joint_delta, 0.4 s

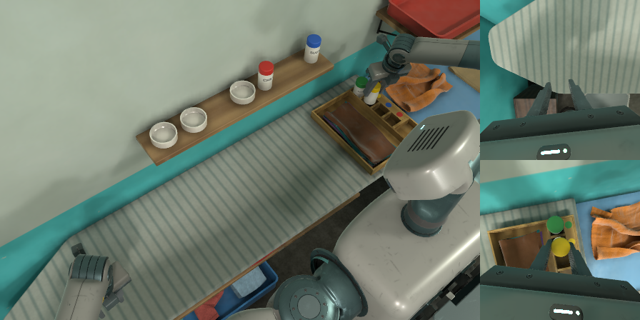R joints 73 77 -95 97 71 -59 48, 558 -592 84, 24 -10 -97, -36 -93 0, 41. L joints 99 86 -118 124 -105 70 -133, 428 490 132, 11 1 -99, 11 -99 0, 45. Torso joints 760. Base. Camera -56 485 1312, 44 -36 -82, -61 -79 2

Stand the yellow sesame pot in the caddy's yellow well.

R496499499498498505501496 B500500500
